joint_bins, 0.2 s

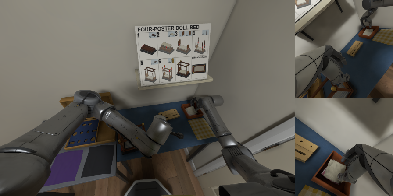R joints 18 30 -1 83 32 -61 -5, 676 -462 97, 5 -2 -100, 99 12 5, 40, tips 14 23 134, 26 79 136, 7 79 135, -11 43 71. L joints 70 17 -96 129 27 -101 116, 414 -104 232, 0 0 -100, -98 19 0, 32, tips 15 -27 134, 25 -74 136, 7 -74 135, -11 -43 71. Torso joints 863. Base. Head -4 45. Camera 137 -8 784, 70 -5 -71, -7 -100 0

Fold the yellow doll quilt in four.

127 128 128 130 128 127 129 104 128 128 128 128 128 128 128 128 128 128 128 128 128 128 128 128 128 128 128 78 128 128 128 128 128 128 128 128 128 128 128 128 128 128 128 128 128 128
